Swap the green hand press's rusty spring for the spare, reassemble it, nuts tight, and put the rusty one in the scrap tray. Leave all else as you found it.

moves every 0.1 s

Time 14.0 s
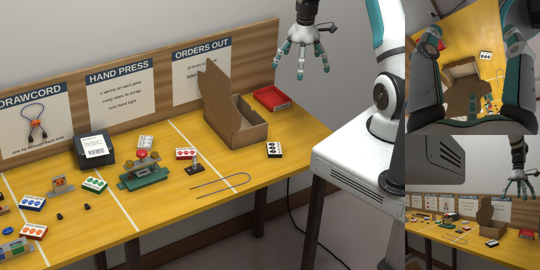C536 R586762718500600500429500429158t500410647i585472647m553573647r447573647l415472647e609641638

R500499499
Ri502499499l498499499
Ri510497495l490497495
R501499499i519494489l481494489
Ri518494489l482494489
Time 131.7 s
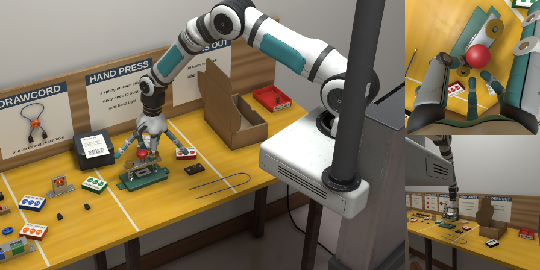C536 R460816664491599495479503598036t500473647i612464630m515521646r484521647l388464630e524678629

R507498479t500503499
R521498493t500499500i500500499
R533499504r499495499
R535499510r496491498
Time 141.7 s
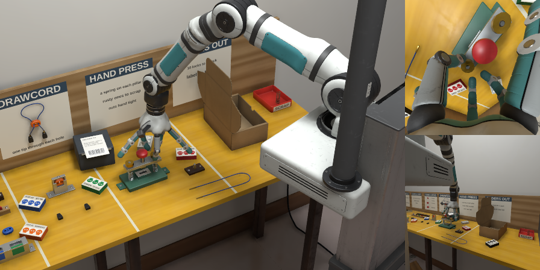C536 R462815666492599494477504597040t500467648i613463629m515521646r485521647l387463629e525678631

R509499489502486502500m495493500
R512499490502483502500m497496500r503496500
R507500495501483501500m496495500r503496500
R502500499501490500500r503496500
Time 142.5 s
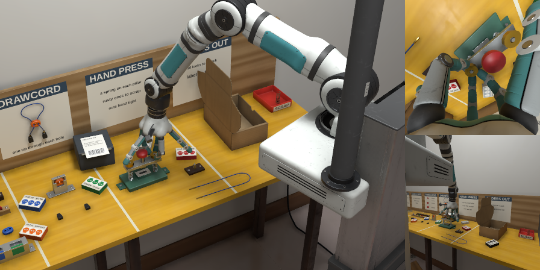C536 R464816663491599495458501591021t500478644i610465632m510513646r490513645l391465632e525675630

R502498499498516499500i494502505r511485489l506502505
R502498499498518499500i494502505m487484488l506502505
R501498499498519499500i494502504r508484490l506502505
R501498499498519499500i494502504m486485488l506502504
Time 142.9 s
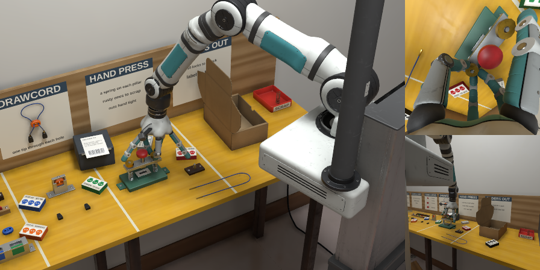C536 R465816663491599495482504598020t500479644i602467638m511513646r493514645l397467638e525676630

R500498499498519499500i493502504r506484490l503501502
R500498499499519499500i493502504
R500497499499519500500i493502504m486485488l503501502
R500497499498518500500i494502503
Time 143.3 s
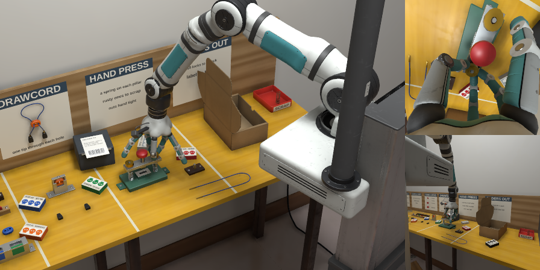C536 R465816663491599495509506599020t500478644i595469642m511512646r494514645l401468641e525675630

R500498499498515499500i494502503r504483490
R502498498499509499500m487487489r505481489
hold
hold
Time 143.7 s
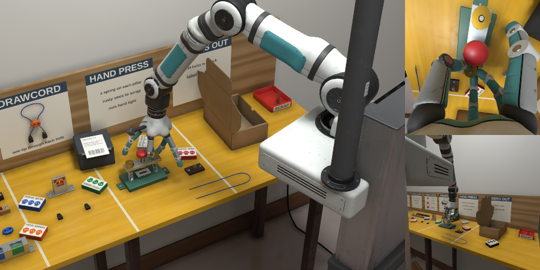C536 R464816663491599495523507597018t500479644i589471645m510511645r493515645l404469642e525675629

R502499500500500500500
Rm486489489r504480489
hold
R502498499
R501499500500500500500
Rt501516491m488489491r503480489
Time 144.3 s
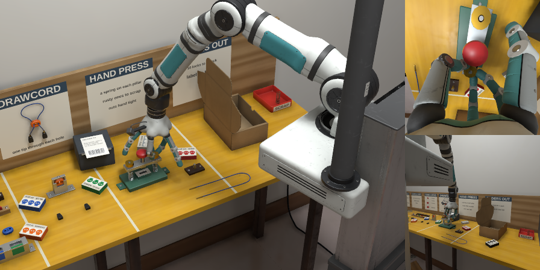C536 R464816663491600496523506597018t500479644i589471645m509511644r492514645l404469642e525676630

hold
hold
Rt501516491m490491492r505481489
R503498498499502500500t500508496m495496496r503491495
R504498497499503500500t500500499m500501500r501500500
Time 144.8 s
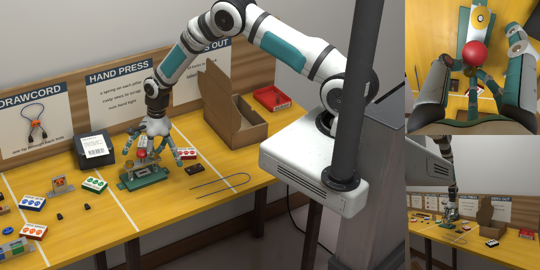C536 R464816663491599495524507597019t500479644i589471645m509511645r492515645l404469642e525676630

R504498497499503500500t500499500r499500500
R503498498t500499500m499500499r498500500
R502499499499502500500t500499500m499500499
R502498499500502500500t500498500m499500499r498499499
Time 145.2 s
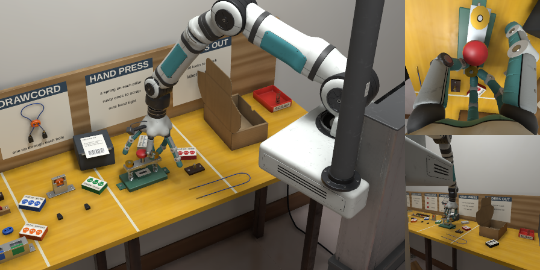C536 R464816663491599495527508596023t500477644i589471645m511513646r491517646l404469642e525675630

R502490499500502500500t500496500m500502499r497501499
R502480498t500498500r496501499
R505472494500500499500
R508467487501499498500t500499501i511497494m504505501r496504501l493498495
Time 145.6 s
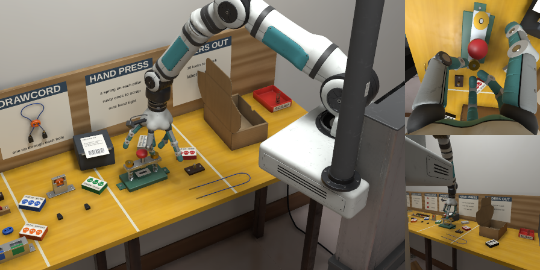C536 R466807661492600495527507596028t500474644i589471645m511515645r488518645l404469642e527669628

R513466478502498497500t500494502i516495491m507510502r494507502l491497494
R518468471502498497500t500489502m509512502r493510502l491497493
R520472468502499497500t500487501i512496491m509512501r492511501l491497493
R519475469501499497500t500487500i509497492m508511500r492511500l492497493
